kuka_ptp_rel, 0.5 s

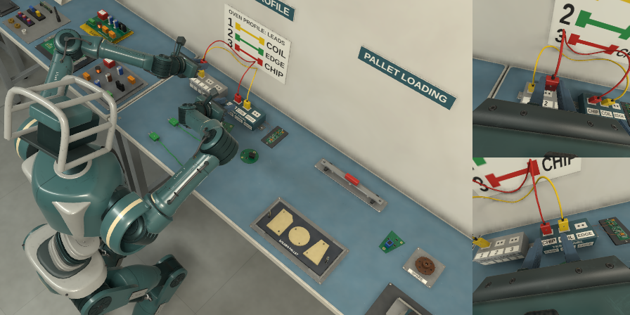R joints 119 10 -126 99 -137 62 112, 614 -26 940, 90 0 -43, 0 -100 0, 37. L joints 121 31 -119 96 -126 53 84, 654 142 998, 86 -1 -51, -1 -100 0, 23. Torso joints 256. Base. Camera -236 -825 2168, 45 40 -80, 68 -73 2

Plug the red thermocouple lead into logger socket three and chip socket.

R: PTP_REL {A1 9.93, A2 12.23, A3 -1.28, A4 18.77, A5 0.36, A6 3.47, A7 1.30}
L: PTP_REL {A1 -6.69, A2 -7.35, A3 -0.13, A4 -2.95, A5 -12.26, A6 2.49, A7 11.61}
L: GRIP(0.0)
